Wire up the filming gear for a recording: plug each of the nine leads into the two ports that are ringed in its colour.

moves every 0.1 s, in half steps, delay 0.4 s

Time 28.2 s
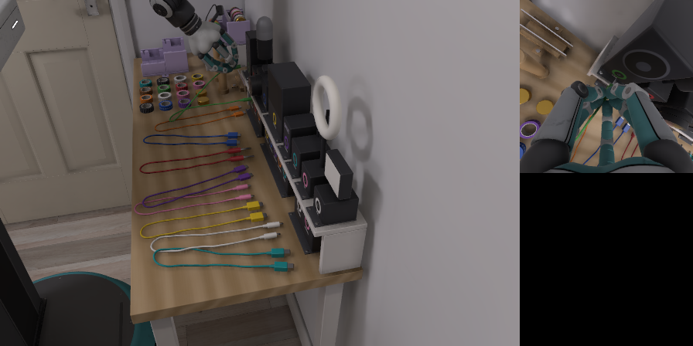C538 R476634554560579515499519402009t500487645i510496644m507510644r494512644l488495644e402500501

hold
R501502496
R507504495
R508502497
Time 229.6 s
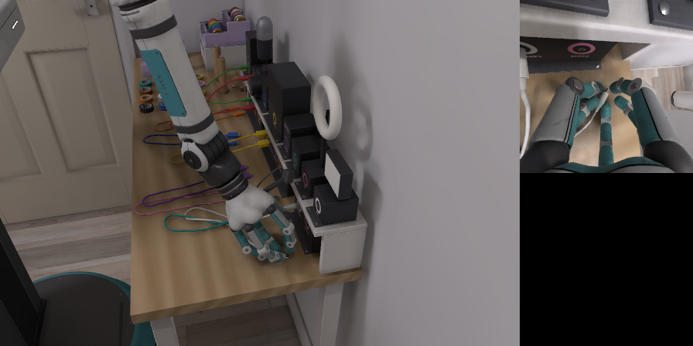C538 R507667402554580474437519425030t500476647i522493647m514519647r486516646l479495646e436522425

Rt500496500i504498500m503504500r496504500l493499500
Rm502503500r497505500l494498500
R497494500r499504501l497497501
R493488502502500504500i501500500r500504501
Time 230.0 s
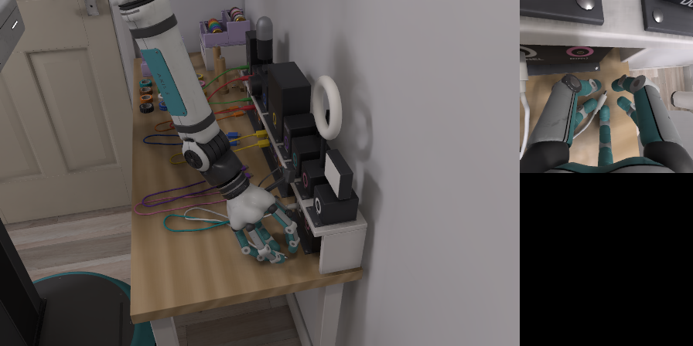C538 R507667402554580474437519425037t500473647i526492647m516522647r482519645l474496645e436522425

R488482505503500508500r502502501l500497501
R482480508506500511500l502498501
R478486510506500511500
R479488508505500510500r501500500
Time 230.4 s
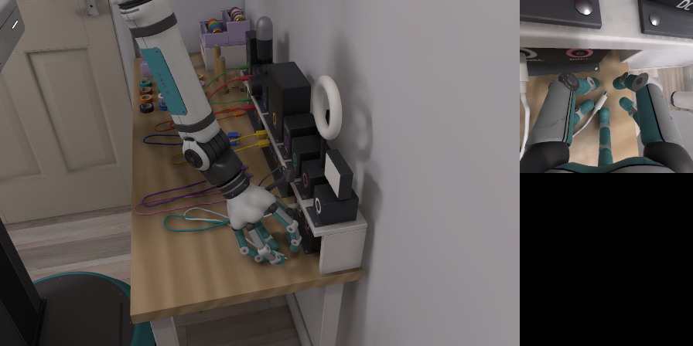C538 R507666402553581475437518425046t500469647i529490647m518525647r480524646l469493646e436521425

R482494508503500508500
hold
R497498500
hold
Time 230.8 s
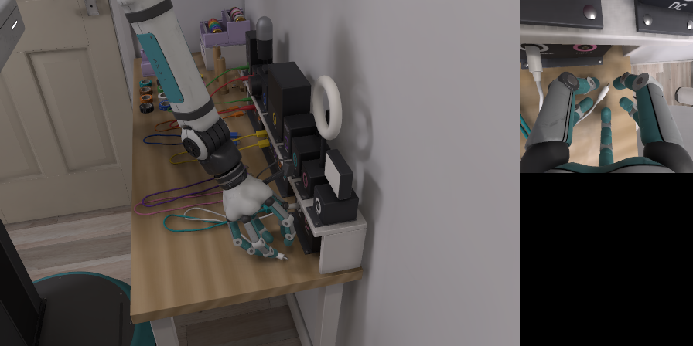C538 R503663404547586478435516426046t500469647i529490647m518525647r481525646l470491647e434515425

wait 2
R503512497500504500500t500504500i497501500m498497500r502498500l504501500
R505524494500508500500t500506500i495501500m497496500r504495500l506501500
R507526495m497496500r506492500l506501500
R506520497499502499500t500506500i495502500m497496500r503496500l506502500
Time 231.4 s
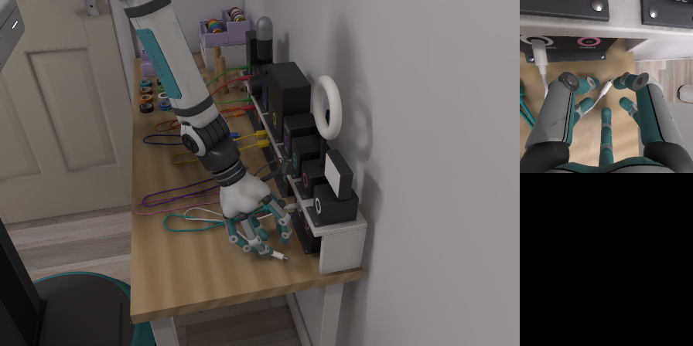C538 R502663404545587479435515426046t500469647i529490647m518525647r482525646l470491647e434515425

R501512499499502499500i495502500m497496500r503496500l505502500
R497508500t500505500i495502500m497496500r502497500l504502500
R497506500t500501499i499500499m499499499r499500500l500501500
R497506500t500505498i494502497m496495497r501496498l504502498
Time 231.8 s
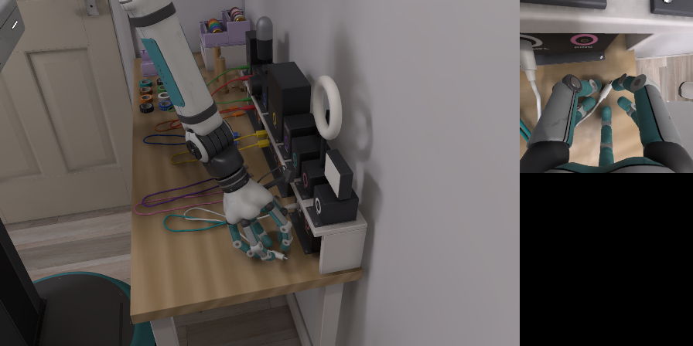C538 R504668403544587477432515428034t500475647i525491647m515521647r486520647l476492647e436520426

R497506500t500506497i492503496m495493496r502495497l505503497
R496504502t500505498i495502498m497495498r501496499l503502499
R496502502i496501499m498497499r501497500l502502499
R496502502i500500501m500499500r499499501l500501500
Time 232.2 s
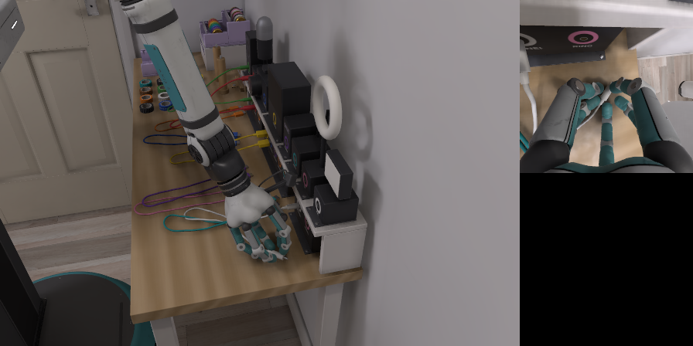C538 R504669403544586476432515429024t500480646i521493646m513517646r490516645l483493645e436521426

R494502500i499500500m499499500r499498500l501502500
R494504500t500501500i499500499m499499499r499498500l501502500
hold
Ri498501499
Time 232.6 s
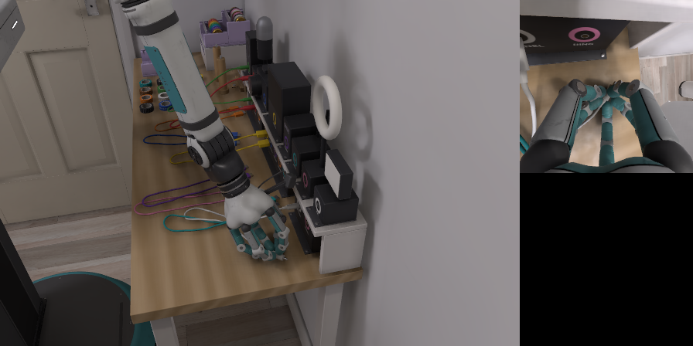C538 R503670403544586476432515429013t500485644i514495644m509512644r493512643l488494643e436522426

Rt500501500
hold
Rm499499500r499498500l501503500
hold
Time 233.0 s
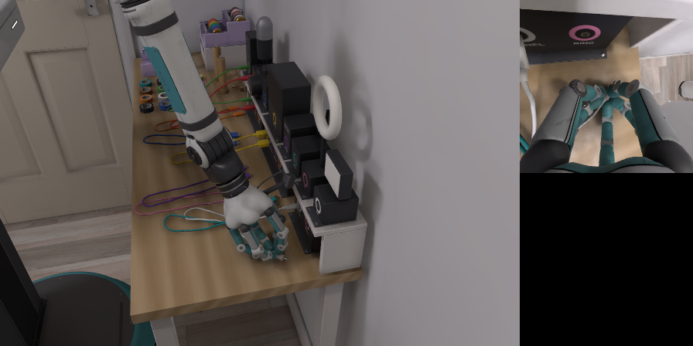C538 R503670403544586476432515429012t500486644i514495643m508511643r494512643l489494643e436522426

R497502500500500497500t500501500
R496500502497500494500
R494498500497500494500t500502499i498500500
R494496500498500493500m498499499r499497499l502503499
R497494500497500492500t500502499i498501500
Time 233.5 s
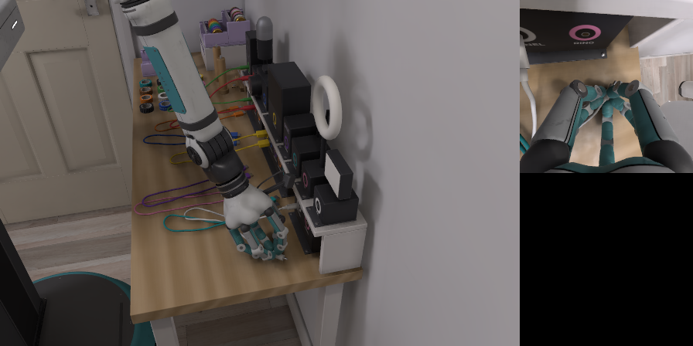C538 R503670404545586476432516429011t500486645i514496643m508511643r494512643l489494644e436522426

R497494500495500493500r500497499
R497494500495500493500
R497494500497500492500m499498499
R497492500
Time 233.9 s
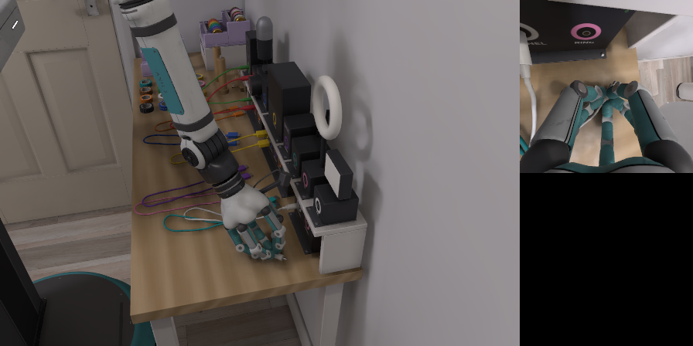C538 R503669404549583474433518428011t500487644i512496643m508510643r493512644l489495644e436522426

R497488500m499498500
R500480500
R500476500r501496499
R499476499l503502498
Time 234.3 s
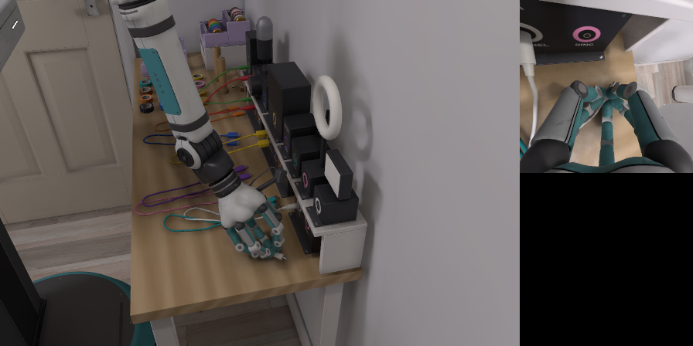C538 R502668404553580472433519428011t500487644i512496643m507510643r493512644l489495644e436522427

R497478500m499499499
R499486499t500502499
hold
hold
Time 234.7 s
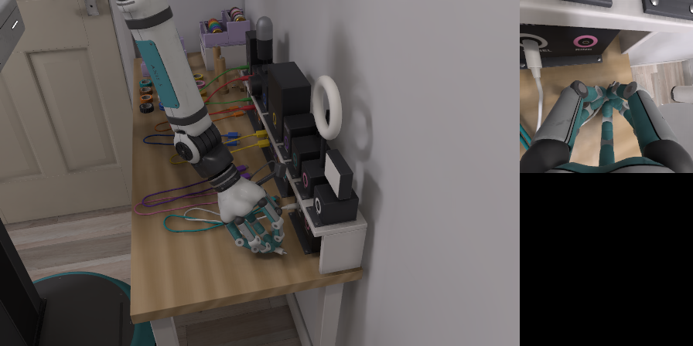C538 R503664404553580472433519428010t500487644i512496643m507510644r493512644l488495644e436519427

hold
R497492503498486496500
R498488509498474493500
R496486510498470493500
R498488511500470494500
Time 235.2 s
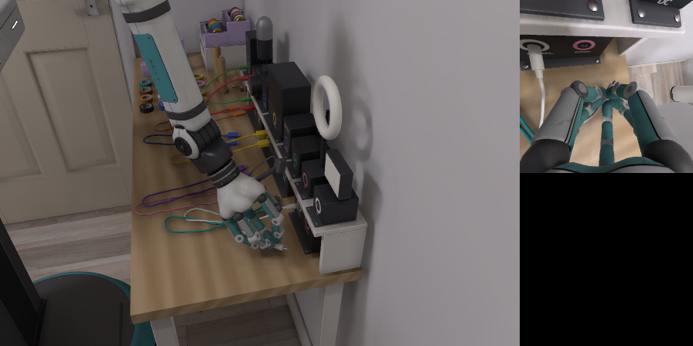C538 R503662404553580472433519428010t500487644i512496643m507510644r494512644l489495644e435516427

R499490510501470493500
R502490510500470492500
R505490510498470493500
R508492510500470494500
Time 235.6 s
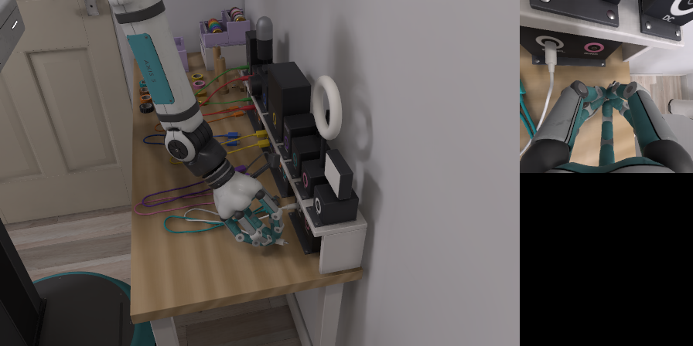C538 R503660406561577481449520417010t500487644i512496643m507510644r494512644l489495644e434515423

R509496508501468493500
R510496507500468492500
R513496504500470492500
R513498504501472493500
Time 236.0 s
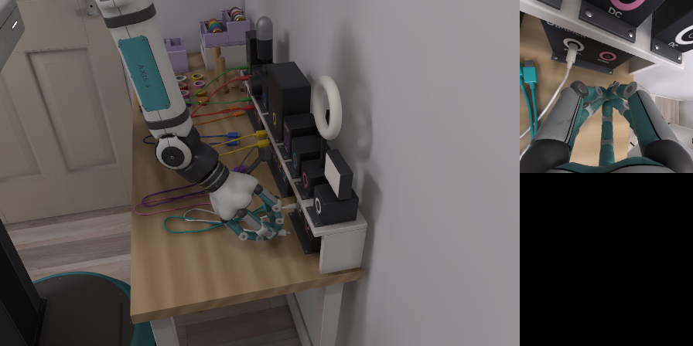C538 R504658409567574495470522407010t500487644i512496643m507510644r494512644l489495644e432515419

R513502504500478494500
R512502505500486497500
R507498504
hold
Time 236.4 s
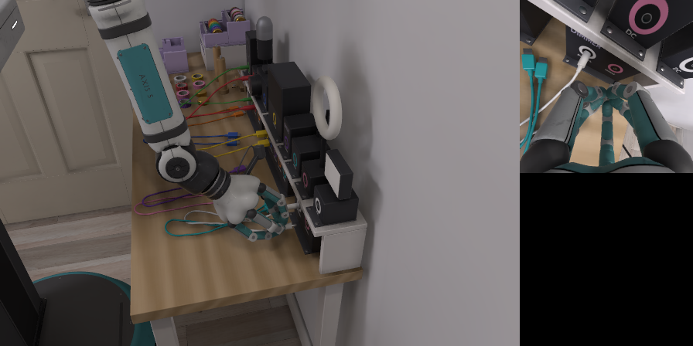C538 R507658410571570511493523403010t500487644i512496643m507510644r494512644l489495644e432518413

hold
hold
R499498499
hold
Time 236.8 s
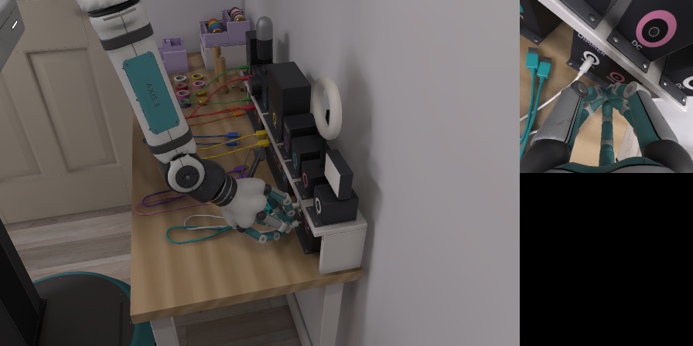C538 R509658411570569518502523403010t500487644i512496643m507510644r494512644l489495644e432520412

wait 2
R503500500500498500500
R507504498
R507504498500498500500
R504502501
R503498500
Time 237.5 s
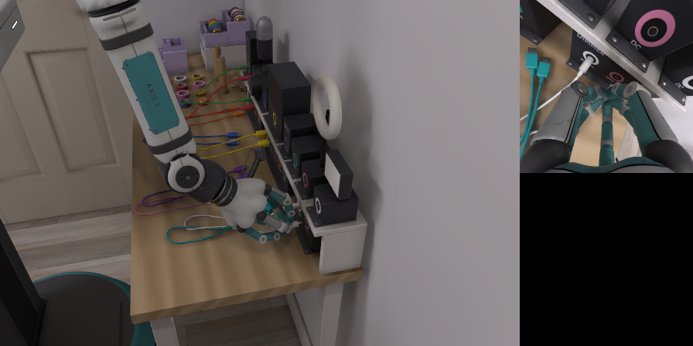C538 R510658411570569518503523403010t500487644i512496643m507510644r494512644l489495644e432520412

R501498501
R507498501
R511498502500500497500
R509494502502500489500
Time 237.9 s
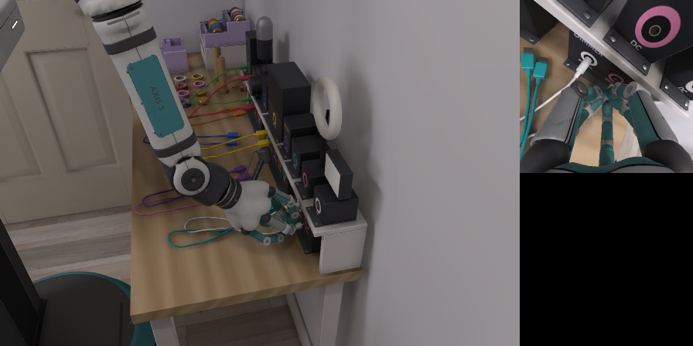C538 R511659411570569519504523403010t500487644i512496643m507510644r494512644l489495644e432521412

R501490501505500480500
R500486500506502476500
R503486500506502473500
R503486500506500473500t500501500l504502498
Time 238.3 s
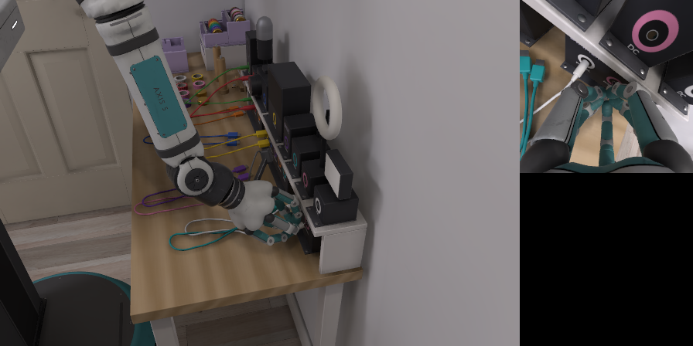C538 R513659411572566519504523403010t500487644i511496643m507510644r493512644l488495644e432523412

R503488500506500476500
R504490501503500484500
Rl505502498
R506494500501500496500t500502499
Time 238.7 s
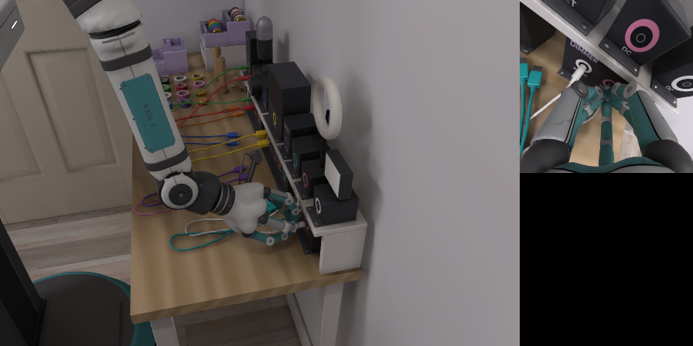C538 R512657411583552521508526404010t500488644i511496643m507510643r492512645l487495645e432527409

hold
Rr502496498
hold
R500498500501502490500t500499500i501500500m500500501r501498499l502502499
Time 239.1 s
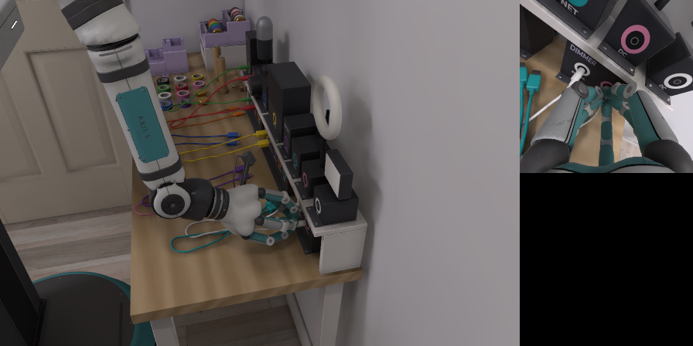C538 R512656411586546522510527404010t500488644i511496643m507510643r492512645l487495645e432529408

R493502499503502481500t500496502i504499502m502503502r498501501l498500501
R491508498506502476500t500491502i509497503m506507503r495505502l492498502
R493510499506502476500t500494502i505498503m504505502r496503502l494499502
R494512500506502476500t500494501i506498502m504506502r496505502l491498502
R499512501504502477500t500499500i502499500m501502500r499502500l497500500
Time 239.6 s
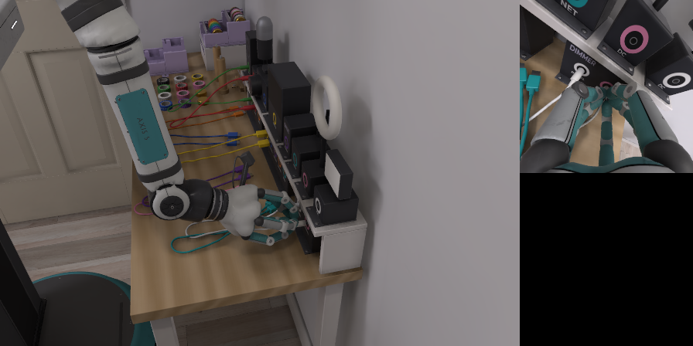C538 R512656411587544522510528404010t500488644i512496643m507510644r492512645l487495645e432530408

R504512501504502487500i501500500r500501500l499500500
R510508504t500502500i498501500m499498500r502498500l502501500
R509502502t500504500i496501500m498497500r502497500l505501500
R506500503t500503499i495501498m497496498r503496498l505502498
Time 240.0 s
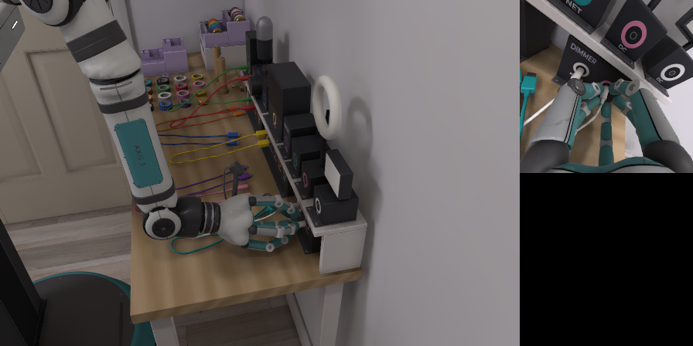C538 R512658411594525522514530406025t500479647i519494647m512517647r488516647l480493647e432545406

Rt500514492i480506488m488483488r512483488l520507488
Rt500502500i498501500m499498500r501498500l502501500
R499498501t500500502i504499503m501501503r497504502l495499502
Rt500507496i490504494m494492494r507490493l512504493
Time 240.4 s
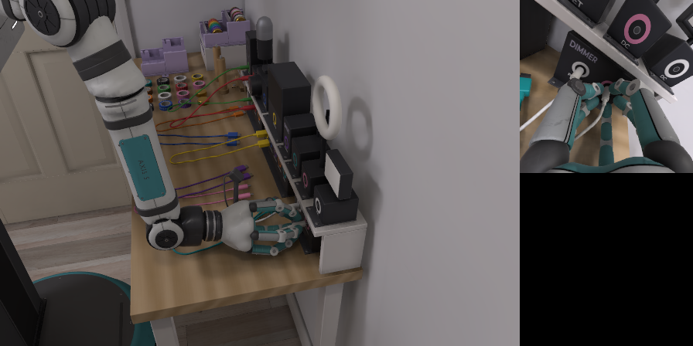C538 R513660411595521522515530406022t500481647i518494647m511516647r489516647l481494647e432547407

Rt500521486i471509478m483476478r518475477l530510477
Rt500523483i468510473m481474473r520472473l533511473
Rm481475474r519473473l532510473
hold
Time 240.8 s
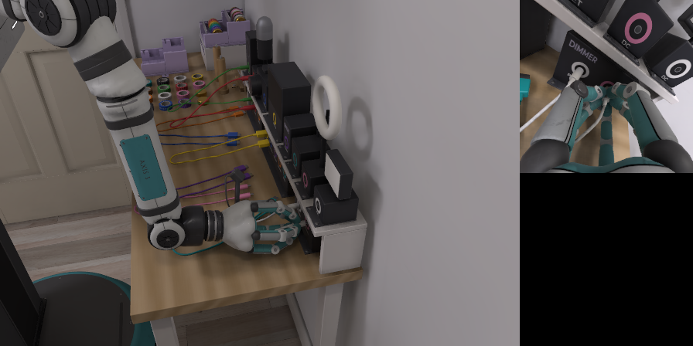C538 R514660411595521521514530406012t500486646i513496645m508511645r491512645l485495645e433548407

Rt500525480i467511469m480473469r520471468l534511468
Rt500527477i465512464m478471465r522468463l537513463
hold
R493498499t500527478l537512463
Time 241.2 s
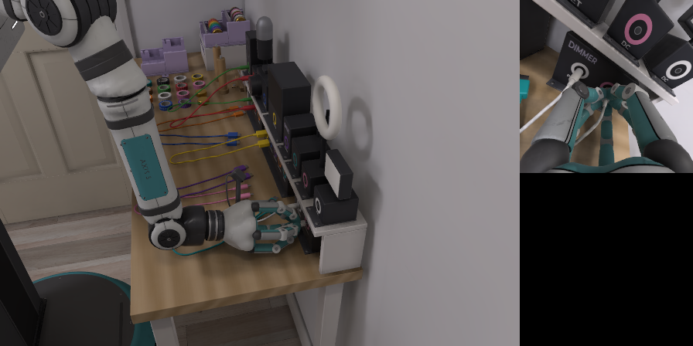C538 R514660411595521521515530406005t500489644i509497643m506507643r494509643l489496644e433548407

R490498499
R486498498
R483498495
R477492490t500523483i469510472m481475472r519472471l532511471
R469486483t500518487i474508479m484479479r516476478l527509478
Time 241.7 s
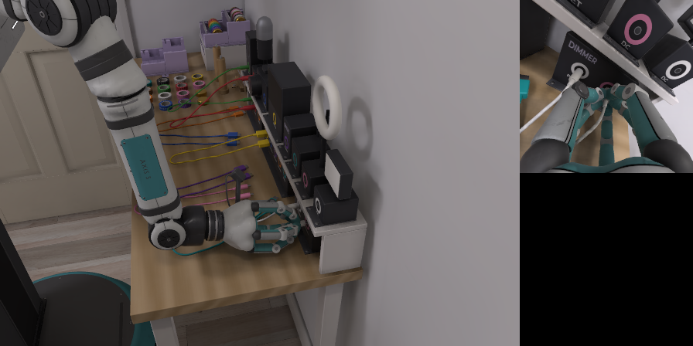C538 R514660411595521521515530406005t500489643i509497643m506507643r495509643l489496643e433548407

R467474473
R471460469
R482446463
R495434461
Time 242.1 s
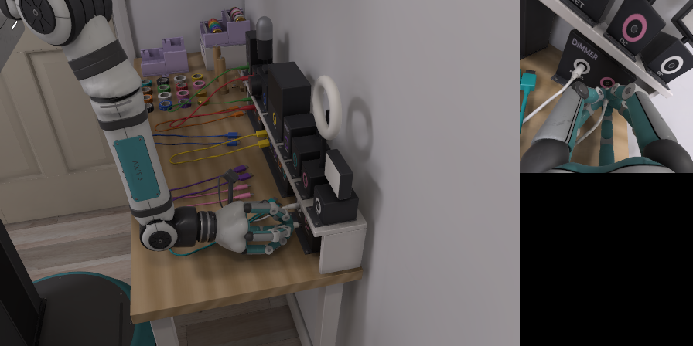C538 R510659410595521521514530406005t500489643i509497643m506507643r495509643l489496644e432547405

R505432462t500520485i472509476m482477476r517474475l530510475
R513436468t500519487i474509479m484479479r516476478l528509478
R525452485
R535470497
